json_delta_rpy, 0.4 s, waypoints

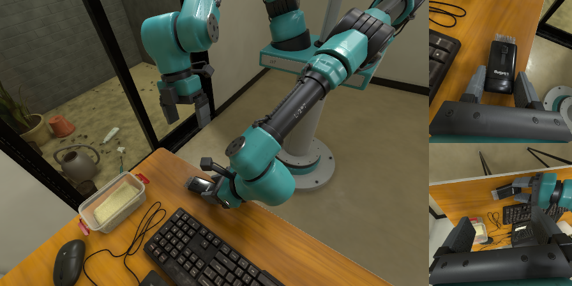R 807 -65 193, 17 24 -96, -17 96 21, 94. L 858 38 28, 16 -75 -65, -98 -22 0, 48. Camera 1069 278 526, -50 -50 -71, -62 77 -10

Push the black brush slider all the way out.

{"right": {"position": {"x": 0.1, "y": 0.1, "z": -0.2}, "rotation": {"roll": 0.0, "pitch": 0.1, "yaw": 0.0}}, "left": {"position": {"x": 0.2, "y": -1.1, "z": -5.0}, "rotation": {"roll": 0.0, "pitch": -0.1, "yaw": 0.0}, "grip": 0.41}}
